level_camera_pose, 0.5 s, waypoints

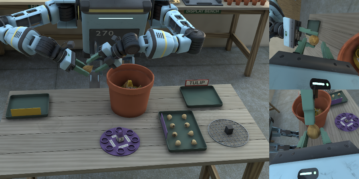R -177 804 1273, 80 59 10, 13 0 -99, 41. L -144 778 1277, -79 61 6, 61 79 8, 50. Base. Camera 1780, 3 58 82, 100 -5 0
R456701568580559510513500401041 L464694569421561506561579508050 B500500500

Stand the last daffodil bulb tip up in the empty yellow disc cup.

R456701568580559510513500401038 L459699568421561506561579508050
